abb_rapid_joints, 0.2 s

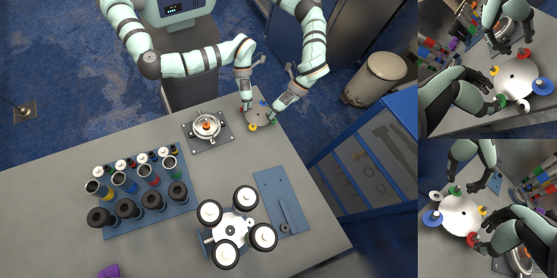R joints 93 14 -71 83 84 -122 141, 538 86 855, 0 0 -100, 96 -27 0, 29, tips 12 19 104, 20 60 105, 5 60 105. L joints 73 53 -50 76 119 -76 -17, 619 168 856, 0 0 -100, -35 93 0, 28, tips 12 -20 105, 20 -61 105, 5 -59 106. Torso joints 168. Base. Camera 941 -194 1578, -40 13 -91, 36 93 -2
T_ROB_R: MoveAbsJ [92.6,14.0,-70.6,83.4,84.0,-122.2,141.1], vmax, fine, tool0;
T_ROB_R: g_MoveTo 28.6;
T_ROB_R: Set_thumb [12.2,18.9,104.0];
T_ROB_R: Set_index [20.4,59.9,105.0];
T_ROB_R: Set_middle [4.8,60.1,105.0];
T_ROB_L: MoveAbsJ [73.1,52.8,-49.9,76.5,118.6,-75.9,-17.2], vmax, fine, tool0;
T_ROB_L: g_MoveTo 27.6;
T_ROB_L: Set_thumb [12.2,-19.7,104.5];
T_ROB_L: Set_index [20.5,-60.8,105.0];
T_ROB_L: Set_middle [5.1,-58.9,105.5];
Set_torso [168.2];
Set_base [0.0,0.0,0.0];

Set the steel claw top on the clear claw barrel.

T_ROB_R: MoveAbsJ [92.3,15.3,-69.6,84.8,82.0,-119.3,135.1], vmax, fine, tool0;
T_ROB_R: g_MoveTo 27.2;
T_ROB_R: Set_thumb [12.2,19.8,104.1];
T_ROB_R: Set_index [20.2,59.7,105.0];
T_ROB_R: Set_middle [5.6,59.4,104.8];
T_ROB_L: MoveAbsJ [73.1,54.3,-50.4,79.5,115.9,-73.5,-11.9], vmax, fine, tool0;
T_ROB_L: Set_thumb [12.3,-19.3,104.5];
T_ROB_L: Set_index [19.9,-58.9,105.3];
T_ROB_L: Set_middle [5.4,-59.4,105.5];
Set_base [-0.2,0.1,0.0];
